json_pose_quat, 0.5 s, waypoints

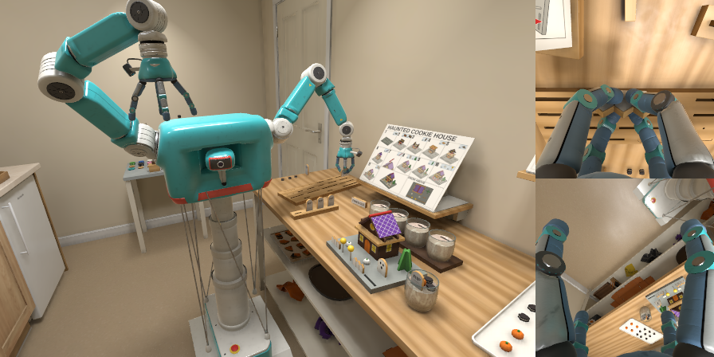R 371 -195 531, 0 0 -100, 0 100 0, 126, tips 0 -73 123, 72 0 123, 0 72 123, -72 0 123. L 41 634 144, 1 0 -100, 79 -61 0, 9, tips 0 10 124, 12 0 123, 0 -12 124, -12 0 123. Base. Camera 1122 -235 598, -87 36 -33, 40 92 -5
{"right": {"position": [0.371, -0.195, 0.531], "rotation": [0.000, 0.000, 1.000, 0.000], "gripper": 0.126, "thumb": [0.000, -0.073, 0.123], "index": [0.072, 0.000, 0.123], "middle": [0.000, 0.072, 0.123], "ring": [-0.072, 0.000, 0.123]}, "left": {"position": [0.041, 0.634, 0.144], "rotation": [0.000, 0.896, 0.443, 0.003], "gripper": 0.009, "thumb": [0.000, 0.010, 0.124], "index": [0.012, 0.000, 0.123], "middle": [0.000, -0.012, 0.124], "ring": [-0.012, 0.000, 0.123]}, "base": [0.000, 0.000, 0.000]}

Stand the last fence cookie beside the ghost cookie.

{"left": {"position": [0.041, 0.634, 0.145], "rotation": [-0.002, 0.899, 0.438, 0.003], "gripper": 0.000, "thumb": [0.000, 0.004, 0.121], "index": [0.007, 0.001, 0.121], "middle": [-0.001, -0.003, 0.120], "ring": [-0.005, 0.001, 0.120]}, "base": [0.105, 0.000, -0.008]}
